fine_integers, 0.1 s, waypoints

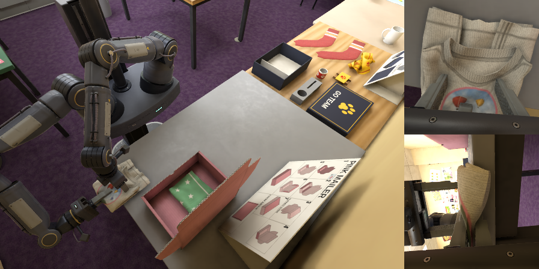R 356 -322 9, -1 100 -3, 0 -3 -100, 8. L 356 -272 24, 0 0 -100, 99 12 0, 70. Base. Camera 789 -251 832, -39 39 -83, 68 73 2
35566,-32188,890,-16050,-75,22,817,35592,-27218,2365,-20786,-23498,-10,6961,0,0,0

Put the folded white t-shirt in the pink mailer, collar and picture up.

35561,-32185,886,-15968,-33,48,673,35461,-26726,5635,-20957,-23402,20,6967,-34,-5,0
